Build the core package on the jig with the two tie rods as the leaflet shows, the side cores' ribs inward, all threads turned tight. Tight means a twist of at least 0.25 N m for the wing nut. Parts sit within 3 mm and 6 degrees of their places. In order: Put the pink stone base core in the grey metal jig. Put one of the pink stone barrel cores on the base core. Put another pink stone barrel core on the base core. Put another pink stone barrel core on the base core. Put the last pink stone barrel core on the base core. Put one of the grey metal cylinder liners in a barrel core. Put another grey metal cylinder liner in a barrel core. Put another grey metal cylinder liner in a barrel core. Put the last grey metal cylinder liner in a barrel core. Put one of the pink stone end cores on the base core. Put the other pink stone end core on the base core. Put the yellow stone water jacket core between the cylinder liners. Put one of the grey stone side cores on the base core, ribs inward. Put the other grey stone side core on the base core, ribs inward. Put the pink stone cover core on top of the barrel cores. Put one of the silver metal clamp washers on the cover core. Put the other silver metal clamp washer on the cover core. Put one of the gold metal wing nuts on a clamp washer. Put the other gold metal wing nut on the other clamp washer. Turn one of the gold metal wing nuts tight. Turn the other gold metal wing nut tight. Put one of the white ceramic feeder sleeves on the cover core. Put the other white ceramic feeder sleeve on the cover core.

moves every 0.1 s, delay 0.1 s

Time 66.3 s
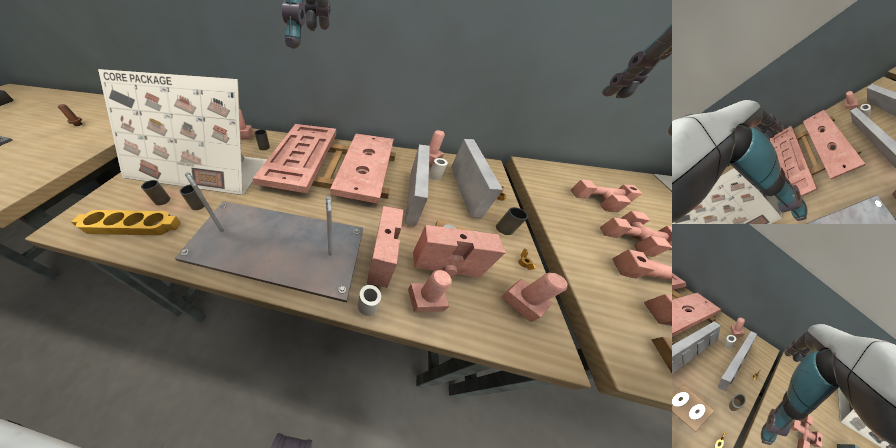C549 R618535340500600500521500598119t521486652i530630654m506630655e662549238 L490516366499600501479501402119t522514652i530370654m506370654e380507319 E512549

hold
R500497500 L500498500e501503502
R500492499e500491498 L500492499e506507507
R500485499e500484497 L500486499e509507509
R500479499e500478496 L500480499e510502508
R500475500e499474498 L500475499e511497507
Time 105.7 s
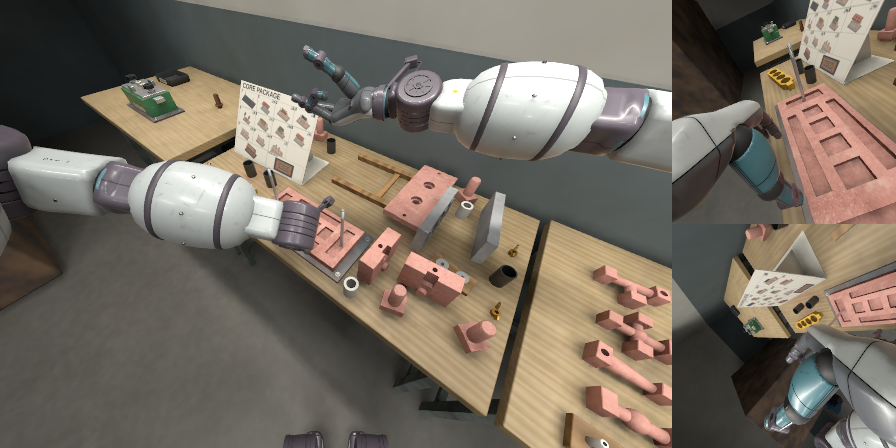C551 R483547391415452523459586530065t521499653i521616655m508554593e633539306 L467638346510598516581501442066t522501653i521384655m508445593e377549312 E500551

R513509514457514528500
R514514513456514528500
R515519511456514528500e502513497
R516521508456515528500e502511497
R519524506456516528500e503510496
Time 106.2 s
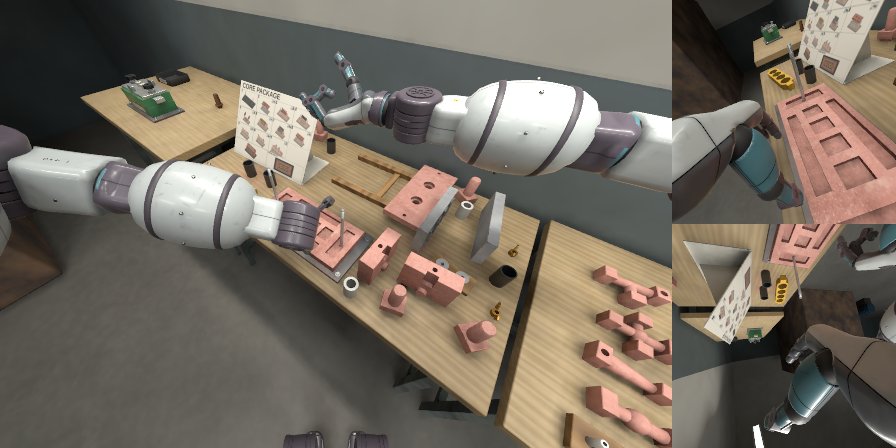C551 R493553401454462580421559483065t521499653i521616655m508554593e635546304 L467638346510598516581501442066t522501653i521384655m508445593e377549311 E500551

R523526505457518528500e506506494
R530526505458520527500
R538526504459521525500
R545524502462523523500e515494486
R551520500465525521500e516491484
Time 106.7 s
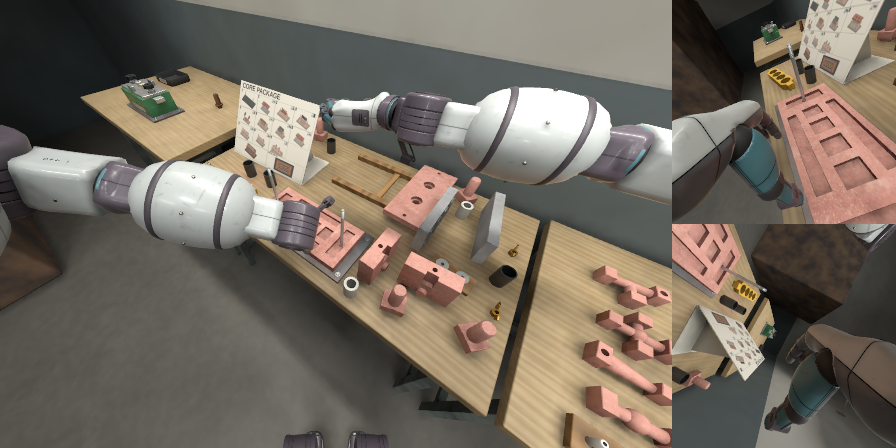C551 R508569405491523597400499491065t521499653i521616655m508554593e639549300 L467638346510598516581501442066t522501653i521384655m508445593e377549312 E500551

R556518498468525519500e518489481
R559514496471525517500e519487479
R559513493473525515500e519487478
R558508490475525514500e517487478
R554506486477524513500e517487477
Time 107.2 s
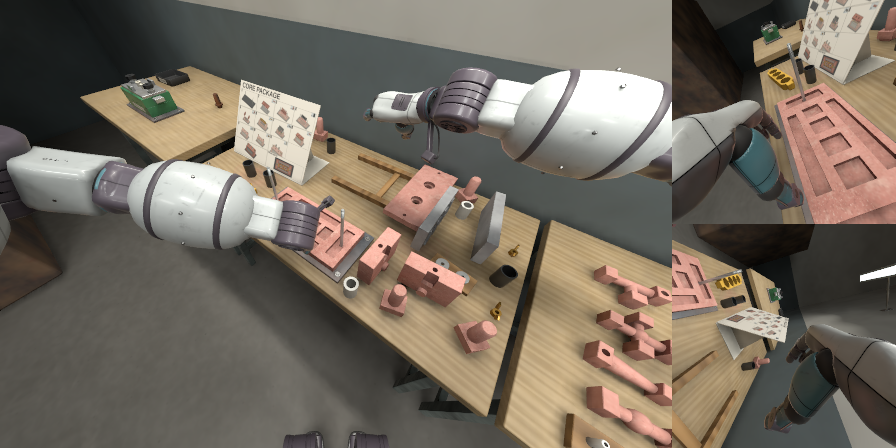C551 R539580402512573567414475543065t521499653i521616655m508554593e648543289 L467637346510598516581501442066t522501653i521384655m508445593e377549311 E500551

R550505483479523512500e515489478
R544504482480521511500e514491479
R539502481482519510500e512491481
R534501481484518509500e511492482
R529500482486516508500e510494483
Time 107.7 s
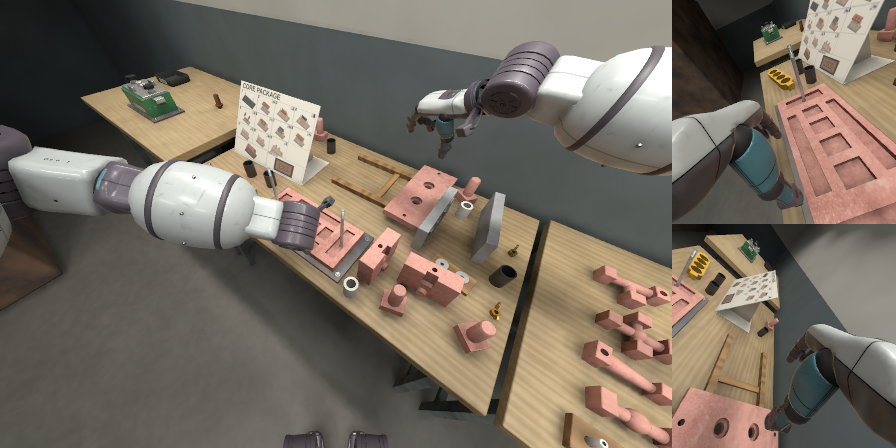C551 R564585391512595529444482581065t521499653i521616655m508554593e657538277 L467638346510598516581501442066t522501653i521384655m508445593e377549312 E500551

R524498483488514507500e508494485
R520500484489512506500e507496487
R516499487491509505500e505497490
R513500490493507504500e504499492
R509498492495506503500e504497492
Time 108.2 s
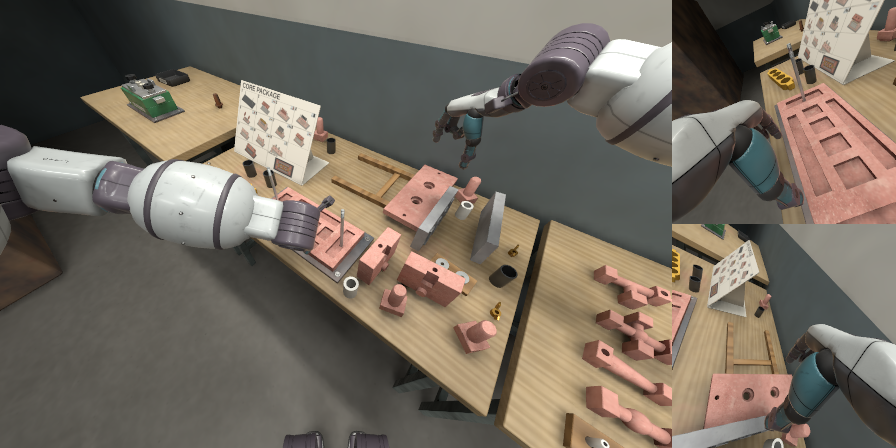C551 R576585381503600506468496594065t521499653i521616655m508554593e661536269 L467637346510598516581501442066t522501653i521384655m508445593e377549312 E500551

R505500494496504502500
R503499497498502501500
hold
hold
hold
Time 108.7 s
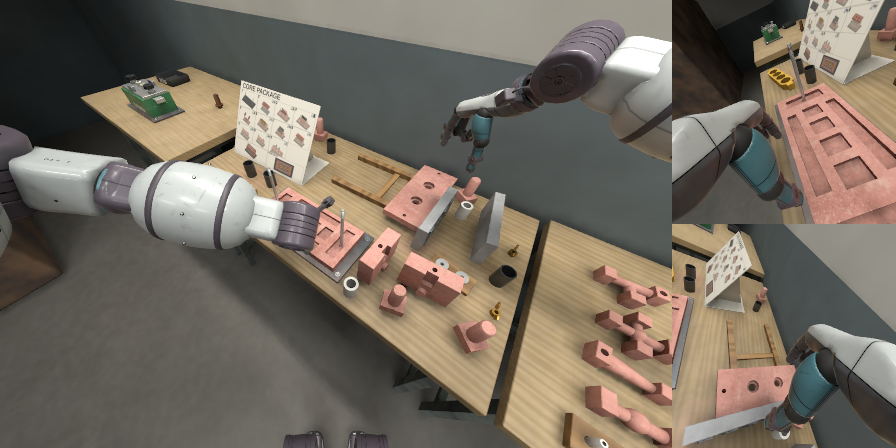C551 R579585379500600500474500596065t521499653i521616655m508554593e662536267 L467638346510598516581501442066t522501653i521384655m508445593e377549312 E500551

hold
Rt500498500i502503500m500501509
Rt500493500i505508500m499507532
Rt500489499i507511499m497538554
Rt500490499i506509499m499564548
Rm502557527
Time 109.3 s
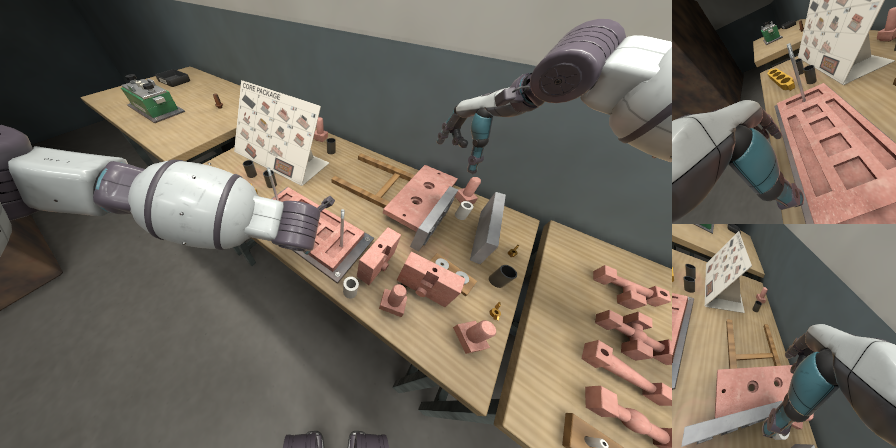C551 R579585379500600500474500596090t521490653i528627654m508575641e662536267 L467638346510598516581501442066t522501653i521384655m508445593e377549312 E500551

Rm499539506
Rm499519500
hold
hold
R507506504500499500500t500507501i501496501m499497500
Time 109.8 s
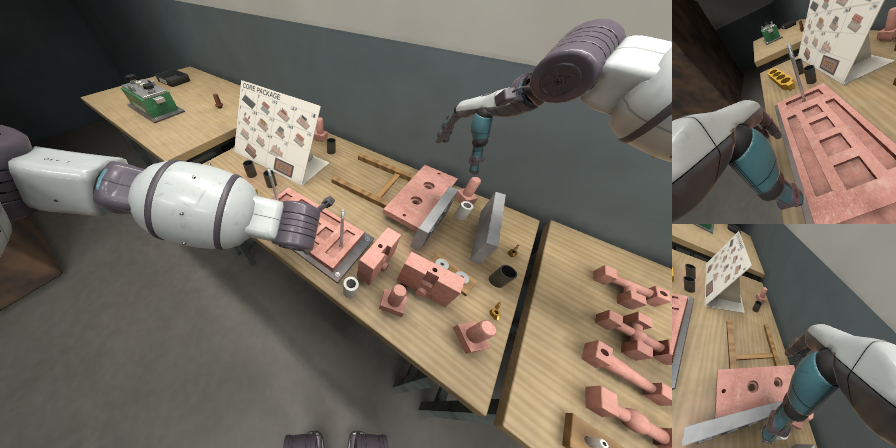C551 R579585379500600500474500596119t521487652i529629654m506630655e662536267 L467638346510598516581501442066t522501653i521384655m508445593e377549312 E500551

R516513509500497500500t500510501i501492501m500493500
R528522516500495500500t500512501i500490501m500490500
R537528521500493500500t500511500i500490500m500490500
R542532523500492500500t500511500i500490500m500490500
R543532524500492500500t500511500i500490500m500489500e500507500
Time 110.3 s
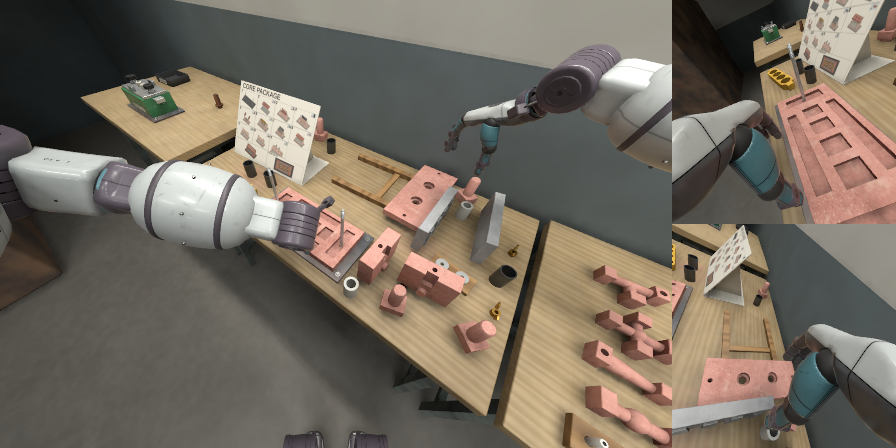C551 R592595386500600500465500594094t521502653i530616655m506618655e663539266 L467638346510598516581501442066t522501653i521384655m508445593e377549312 E500551

R542531524500492500500t500511500i500490500m500489500
R542531524501492500500t500511500i500490500m500489500
R542532523501493500500t500511500i500490500m500489500
R541532522501493500500t500509500i500489500m500489500
R532529519501494500500t500499500i500499500m500499500
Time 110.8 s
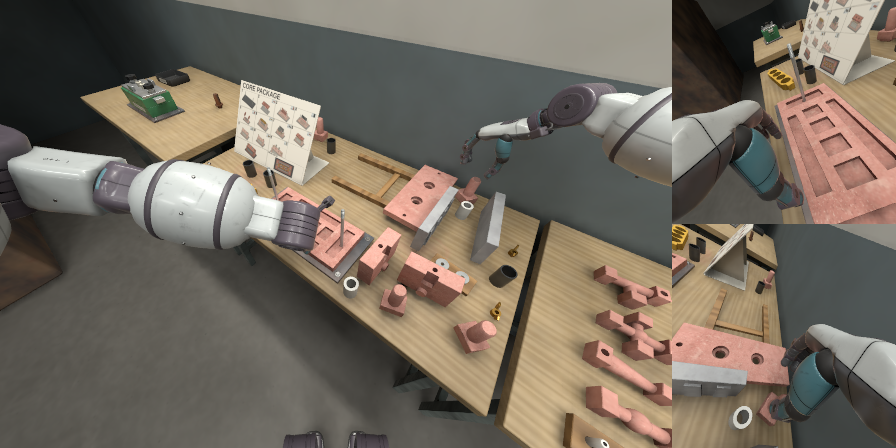C551 R614611399500600500452500588061t521519653i530600655m506601655e661544269 L467638346510598516581501442066t522501653i521384655m508445593e377549312 E500551

R522526513500496499500t501509499i500493499m500496499e493508512
R510518506500498499500t500499500i500497500m500497500
R503512501t501500500i500498500m500499500
Rt500509499i500493499m500495499
R500502500t500501500i500499500m500499500
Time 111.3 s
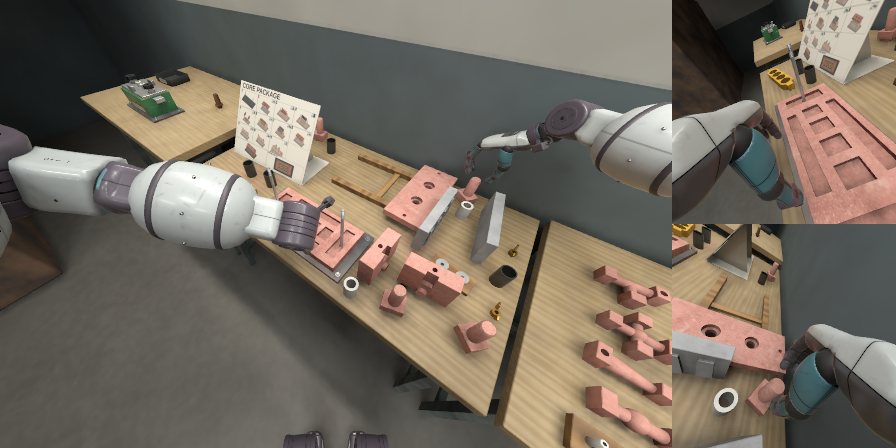C551 R622622403500600499448500585053t522522653i530594655m506596654e659548274 L467638346510598516581501442066t522501653i521384655m508445593e377549312 E500551

Rt500503500i500497500m500498500
Rt500495501i500504501
hold
R499504501i500502500
R498511501501501500500
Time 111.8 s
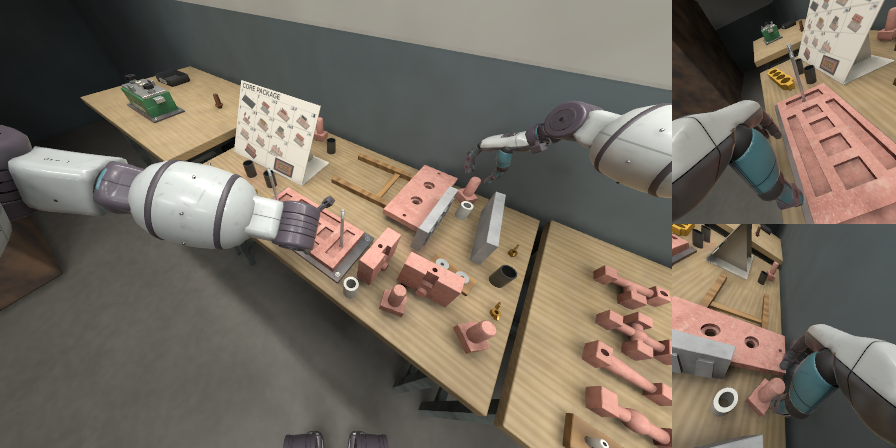C551 R622622403500600500448500585050t522523654i530593655m506593654e658549274 L467638346510598516581501442066t522501653i521384655m508445593e377549312 E500551

R498520501
R500524500t500503500i500497500m500499501
R500520500t500506500i500495500m500496500
R500513501t500506500i500494500m500495500
R500506500t500506500i500494500m500494500
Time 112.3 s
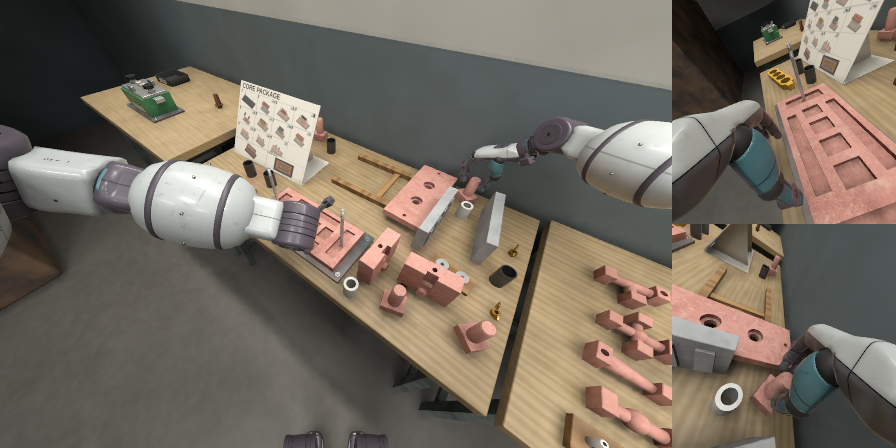C551 R621632404500600500448500586043t522527654i530589655m506591655e657552274 L467638346510598516581501442066t522501653i521384655m508445593e377549311 E500551

Rt500505500i500494500m500495500
Rt500499500i500494500m500495500
Ri500494500m500495500
Ri500494500m500495500
Ri500494500m500495500
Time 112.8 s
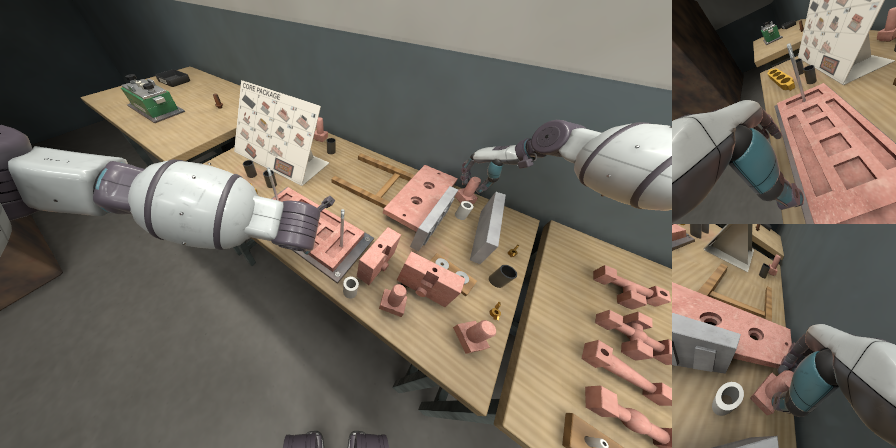C551 R621633404500600501448500586033t522528654i530580655m506583655e657553275 L467638346510598516581501442066t522501653i521384655m508445593e377549312 E500551

Ri500499500m500495500
R500500500m500495500
Rm500495500
Rm500495500
Rm500498500
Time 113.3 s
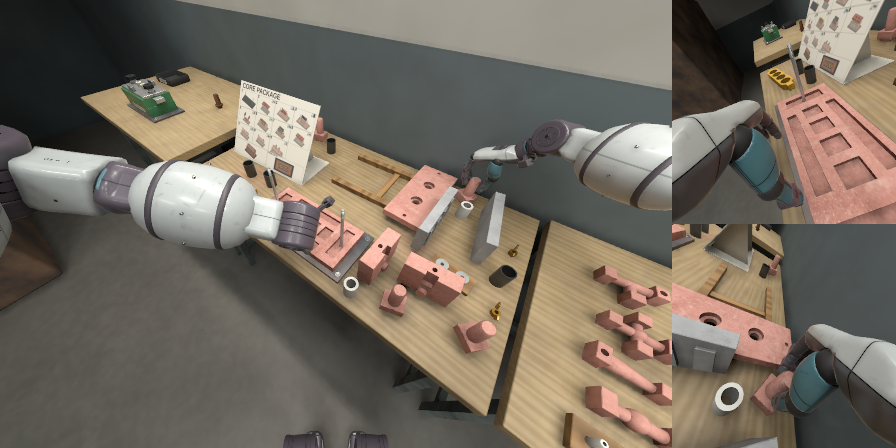C551 R621633404500600501448500586029t522527654i530579655m506575655e657553275 L467638346510598516581501442066t522501653i521384655m508445593e377549312 E500551

Rt500511498i500493498m500498498
Rt501517497i500490497m500497498
Rt501514497i500492497
Rt501516497i500490497m500495498
Ri499489497
hold
hold
Rt501516496
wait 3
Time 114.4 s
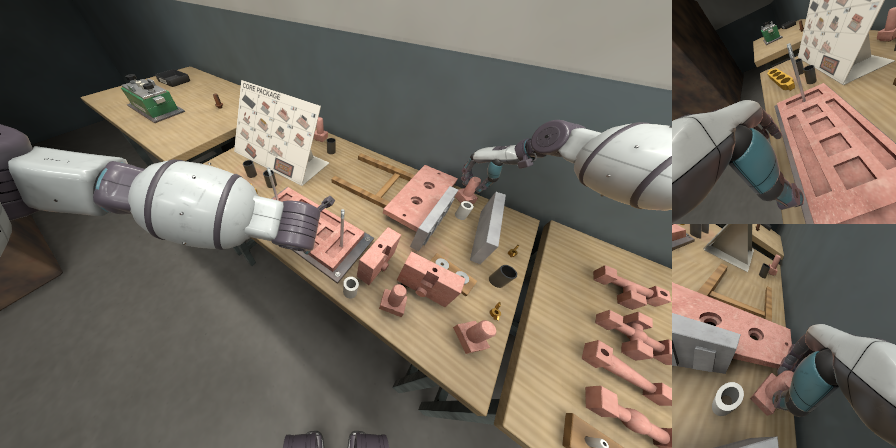C551 R621633404500600501448500586025t521531653i530577655m506575654e657553275 L467638346510598516581501442066t522501653i521384655m508445593e377549312 E500551

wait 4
R500491500 L496493502500502500500
R500481500e502490500 L489484504499506500500
R500465500t501517496i500488496m500495498e503486499 L476472508499512501500
R497454498t502519495i500486495m500494497e504485496 L463465511498518501500
R487449490t502521495i500485495m501493497e507483490 L457461513498521501500
